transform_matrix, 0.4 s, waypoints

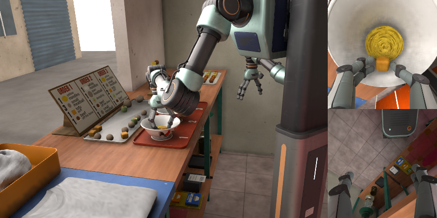R 389 -223 917, 0 0 -100, 0 100 0, 126, tips 0 -75 146, 12 74 147, -12 74 147. L 300 363 900, -18 3 -98, -16 -99 0, 34, tips 0 26 145, 12 -26 147, -12 -25 147. Base. Camera -708 861 1380, 84 -42 -33, -47 -88 -5
right matrix: -1.000 0.000 -0.002 0.389 0.000 1.000 0.000 -0.223 0.002 0.000 -1.000 0.917; gripper: 0.126; thumb: 0.000 -0.075 0.146; index: 0.012 0.074 0.147; middle: -0.012 0.074 0.147
left matrix: 0.972 -0.156 -0.175 0.300 -0.154 -0.988 0.028 0.363 -0.178 0.000 -0.984 0.900; gripper: 0.034; thumb: 0.000 0.026 0.145; index: 0.012 -0.026 0.147; middle: -0.012 -0.025 0.147
base: 0.000 0.000 0.000

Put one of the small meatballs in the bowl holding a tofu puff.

right matrix: -1.000 0.000 -0.001 0.389 0.000 1.000 0.000 -0.223 0.001 0.000 -1.000 0.917
left matrix: 0.972 -0.156 -0.175 0.303 -0.154 -0.988 0.028 0.365 -0.177 0.000 -0.984 0.915; gripper: 0.035; middle: -0.012 -0.026 0.147
